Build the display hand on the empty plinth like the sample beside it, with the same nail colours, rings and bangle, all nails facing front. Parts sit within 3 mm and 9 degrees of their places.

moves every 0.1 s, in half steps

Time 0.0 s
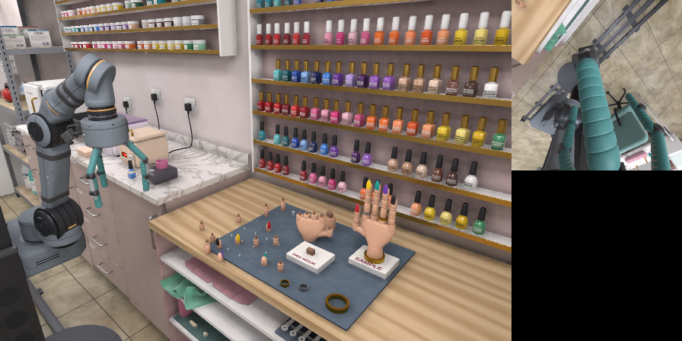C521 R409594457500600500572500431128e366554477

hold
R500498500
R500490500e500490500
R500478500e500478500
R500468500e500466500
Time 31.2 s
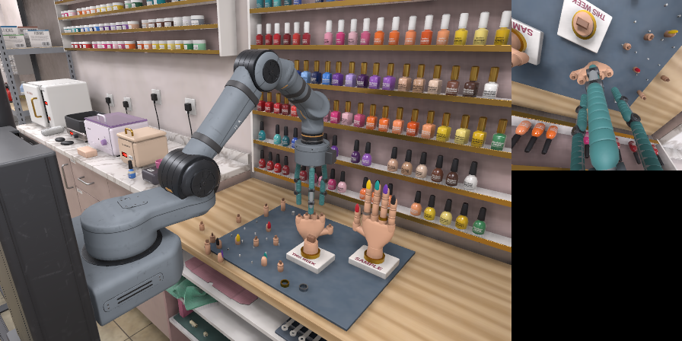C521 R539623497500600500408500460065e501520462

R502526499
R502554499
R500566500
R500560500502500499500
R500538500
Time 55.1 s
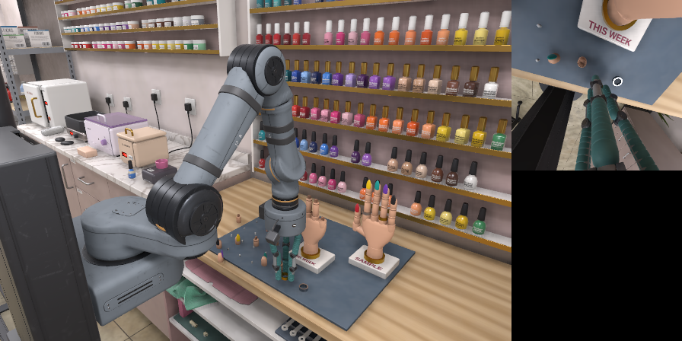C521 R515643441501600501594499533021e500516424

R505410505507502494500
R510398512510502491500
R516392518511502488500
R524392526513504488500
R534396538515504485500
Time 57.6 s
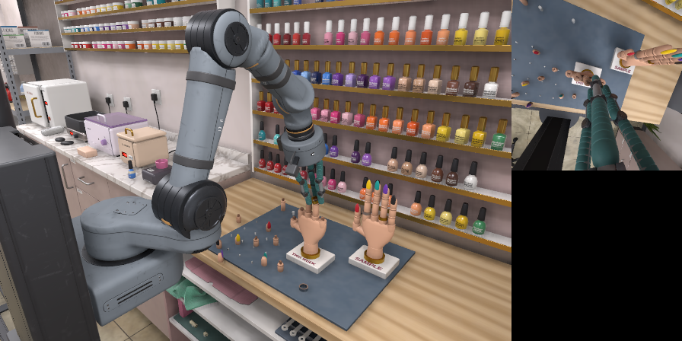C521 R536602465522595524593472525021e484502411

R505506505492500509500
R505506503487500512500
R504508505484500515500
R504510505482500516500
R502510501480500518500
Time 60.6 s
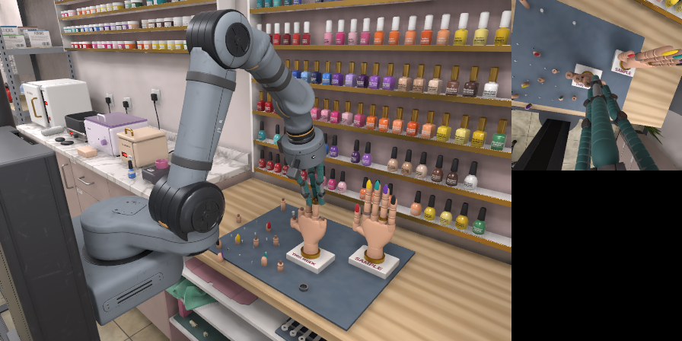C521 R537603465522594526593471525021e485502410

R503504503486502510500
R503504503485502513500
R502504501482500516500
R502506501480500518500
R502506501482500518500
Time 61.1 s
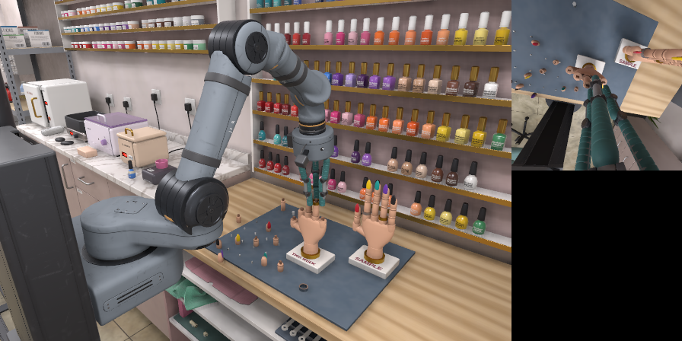C521 R538604466508599510596490528021e492506420

R500506500484500515500
R500504500490500509500
hold
hold
hold
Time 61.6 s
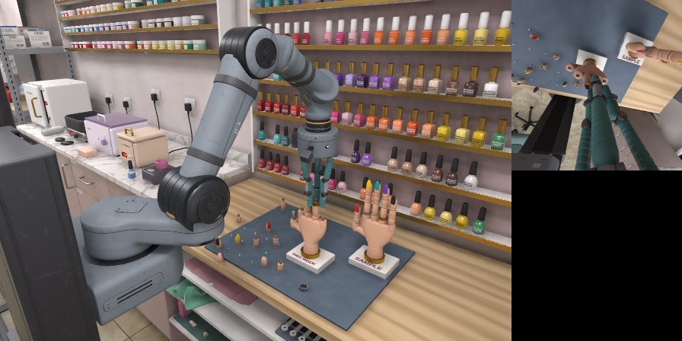C521 R538605466502600504596497528021e497508425

hold
hold
R500512500
R500526500
R500530500
R500526500
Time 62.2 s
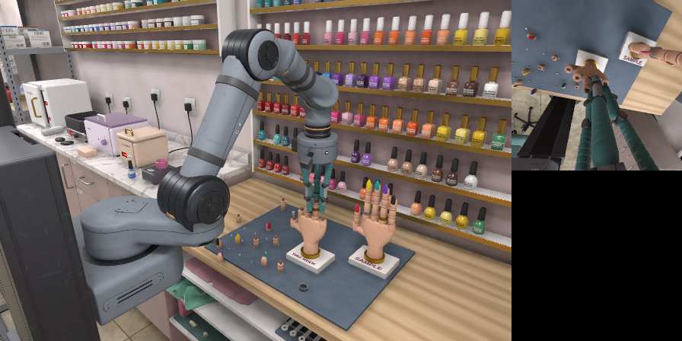C521 R538610466502600504596497528021e498509426

R500520500500500500500
R500514500
hold
hold
hold
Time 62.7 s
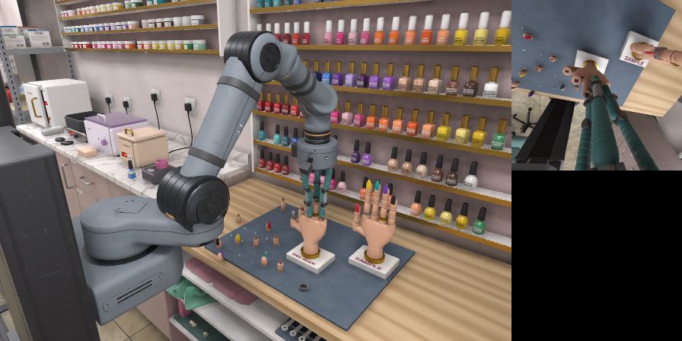C521 R538612466502600504596497528021e499510427

R498502501500500500510
R498502501500500500508
hold
hold
R500498500
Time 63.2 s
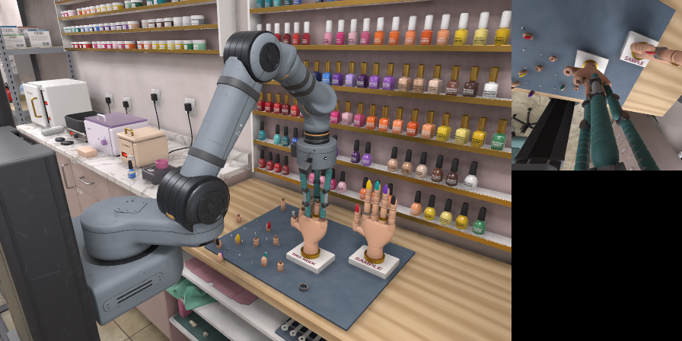C521 R537612466503600504596496528029e499510427

R500480500
R499456498
R495438489
R485434475501502502500
R457466458499504502500
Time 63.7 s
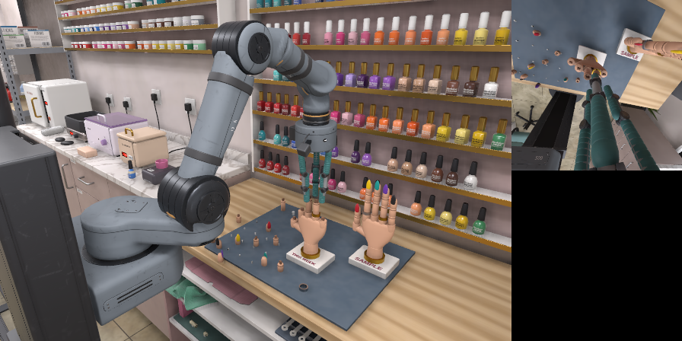C521 R535599462502600504596497527029e494506422

R427512448497508503500
R421554458497510503500
R431580476497510503500
R448598492497510503500e509516518
R463606500499512502500
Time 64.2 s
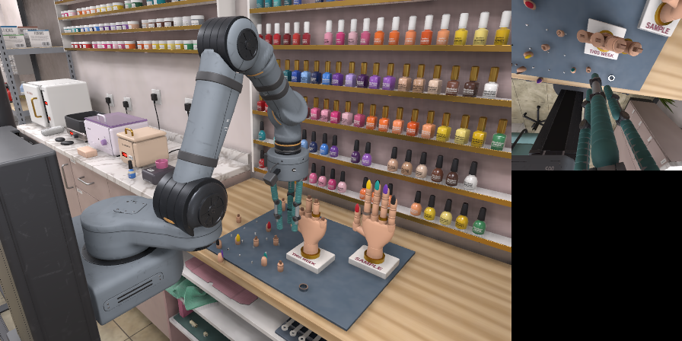C521 R517619455501600501598499518029e488504418

R474602503499510502500
R481594507499508502500
R488576510
R495554505500504500500
R499528502
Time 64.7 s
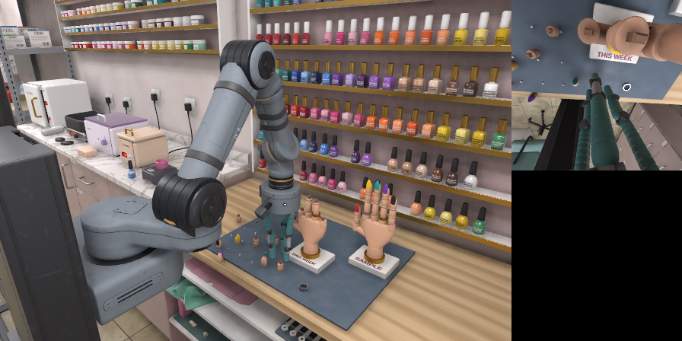C521 R513640456500600499599500512029e496514432

hold
hold
hold
R499524496500498500500
R499544496
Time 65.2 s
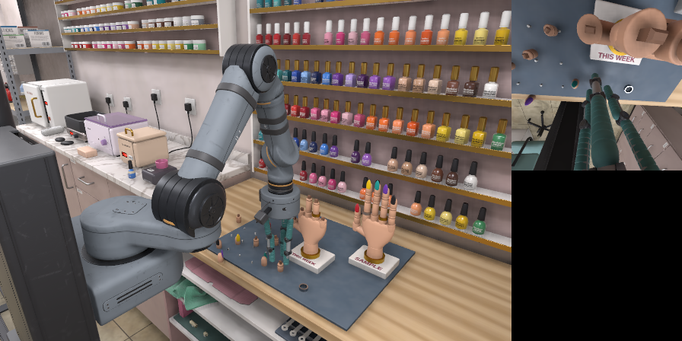C521 R513642456500600500599500512029e497516433

R499534498502498499500
R500514500
R498504499
R500502500500500500480
hold
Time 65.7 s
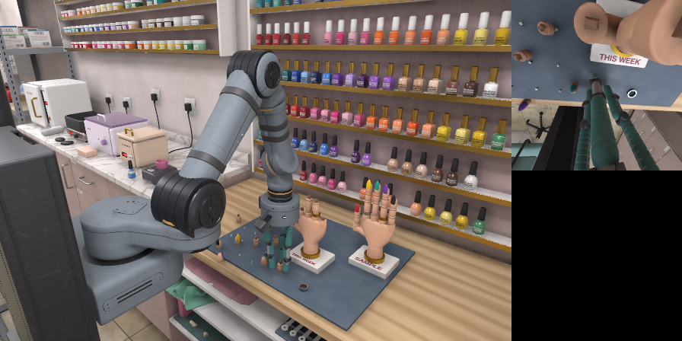C521 R513647456500600500599500513027e499519435

R500500500
hold
hold
hold
hold
hold
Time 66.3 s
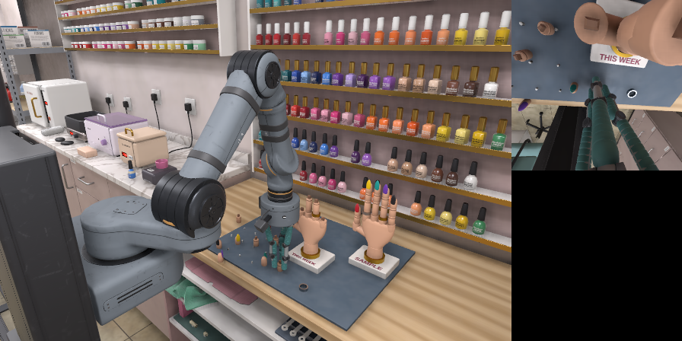C521 R513647456500600500599500513016e499519435

R503476495
R508448491
R517424481500496500500
R530408473498494501500
R549398474498492501500
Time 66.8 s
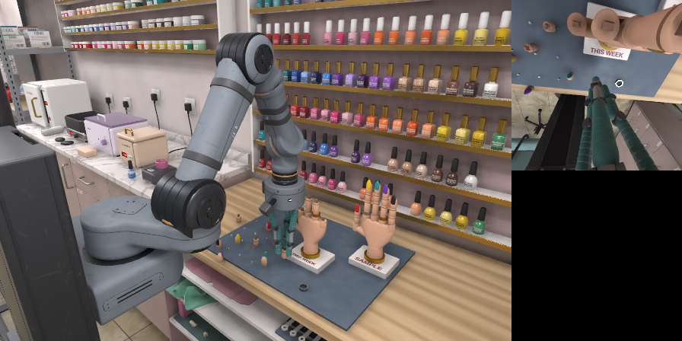C521 R517631452500600501599500515016e494509424

R563394480498490501500
R576400495498488501500
R586412511498488501500
R587436535498490499500
R580462556498492499500
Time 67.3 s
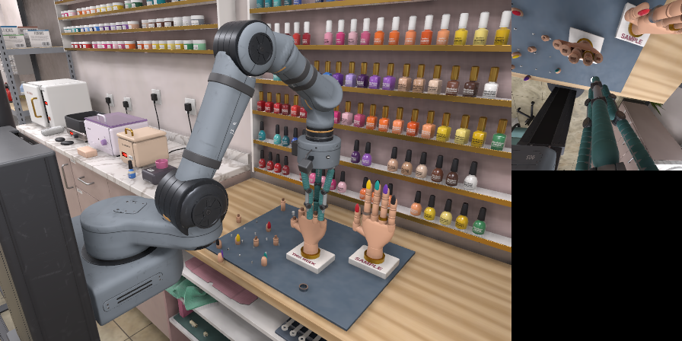C521 R537606453499600501597501526016e496507419

R555486561
R530504554499498498500
R513506532501498498500
hold
R501500502
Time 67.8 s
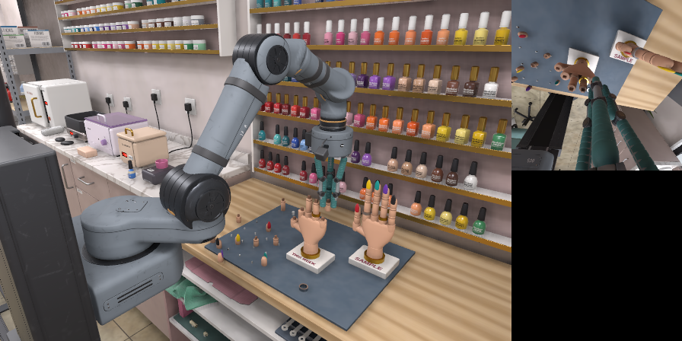C521 R545605464500600500596500528015e503511428

hold
hold
hold
R486508494500504500500
R474514491500508500500
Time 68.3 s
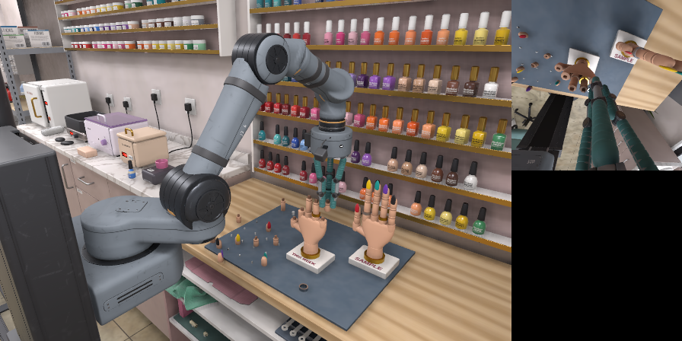C521 R545605464500600500596500528015e502511428

R481514493
R493514498
R500516500
R502514499
R499514498500502500500
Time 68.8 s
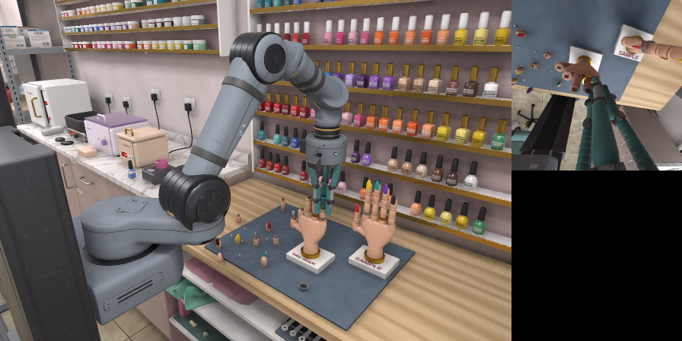C521 R542610462500600500597500525015e501511427

R498516499500504500500
hold
hold
hold
R501502502500500500510
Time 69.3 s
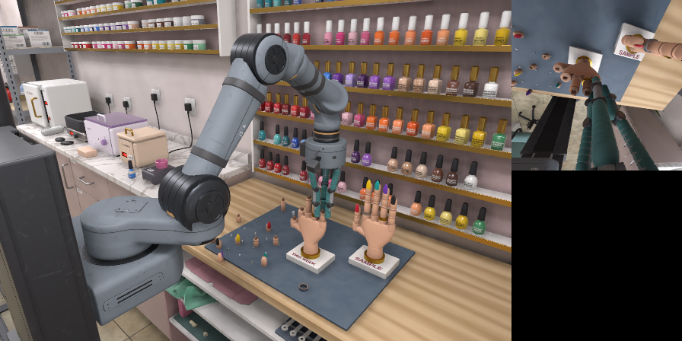C521 R542611462500600500597500523016e502511427

R501502502500500500509
hold
hold
R498498501
R498478501
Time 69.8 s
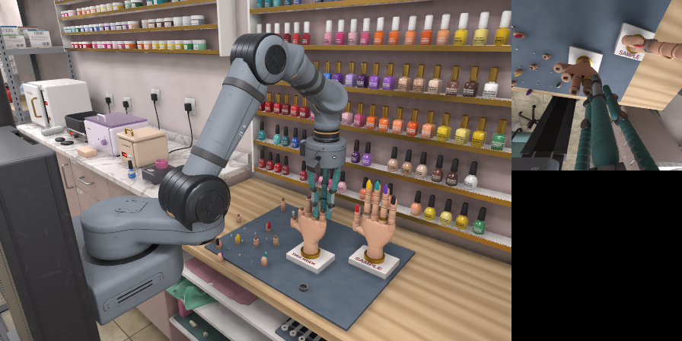C521 R541611462500600500597500523025e502511428

R501452502500500500506
R497428511500496500500
R494416529500494500500
R485430565498492501500
R477456596498490501500e499516561
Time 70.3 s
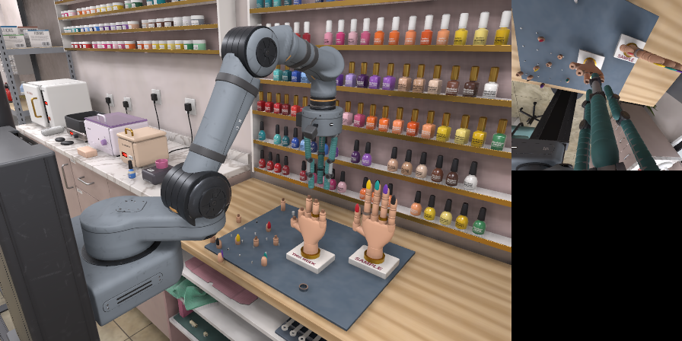C521 R539592472500600500596500528031e497508430

R472490614498488501500
R471516616500486500500
R472534614500484500500
R474546612502484499500
R475554609502484499500
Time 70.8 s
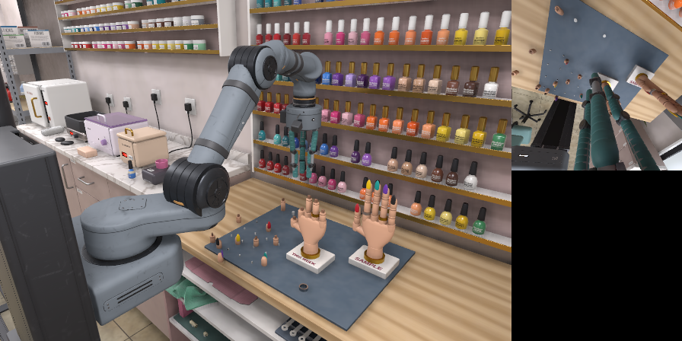C521 R531599503499600499591501541031e498517453

R474560607502484499500
R476566605501484498500
R477570600501486498500
R477574596504486499500
R478578591504486499500
